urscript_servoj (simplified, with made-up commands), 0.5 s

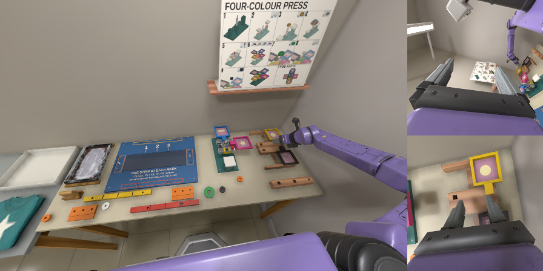R joints 102 83 54 92 72 40 5, 551 -518 924, 53 -1 -85, -3 -100 0, 50. L joints 152 125 84 138 16 -74 80, 215 253 1434, 14 -97 20, 0 -20 -98, 94. Torso joints 825. Base. Head -8 49. Camera 127 -11 1538, 65 -10 -75, -15 -99 0
right: servoj([1.7760, 1.4423, 0.9501, 1.5992, 1.2483, 0.7011, 0.0948])
right: rq_move(120)
left: servoj([2.6575, 2.1871, 1.4576, 2.4082, 0.2797, -1.2971, 1.3948])
left: rq_move(0)
set_torso([0.825])
set_base([0.000, 0.000, 0.0000])
set_head([-0.1460, 0.8536])

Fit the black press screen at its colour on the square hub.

right: servoj([1.7523, 1.4490, 0.9400, 1.4841, 1.4259, 0.6694, -0.1009])
set_base([0.000, 0.000, -0.0001])
